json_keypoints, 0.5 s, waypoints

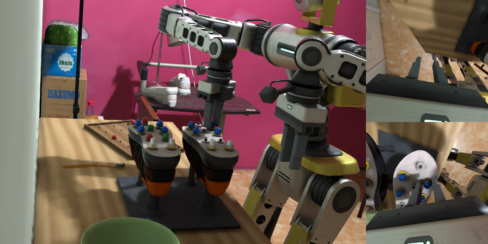R 292 -49 990, 1 0 -100, -91 -41 -1, 27. L 330 359 1047, 0 0 -100, -14 -99 0, 30. Base. Camera 892 1043 1350, -41 -87 -28, -91 39 12
{"right": {"points": [291.0, -49.1, 1109.7, 313.2, -39.3, 989.8, 270.4, -58.6, 989.5]}, "left": {"points": [330.0, 359.3, 1166.9, 326.6, 333.9, 1047.0, 333.7, 383.8, 1046.9]}, "base": [0.0, 0.0, 0.000]}

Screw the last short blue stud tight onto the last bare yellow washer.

{"right": {"points": [290.9, -49.6, 1109.1, 291.8, -25.3, 989.3, 290.5, -72.2, 988.9]}, "left": {"points": [328.3, 360.8, 1167.0, 325.9, 334.3, 1047.3, 333.3, 384.2, 1046.8]}}
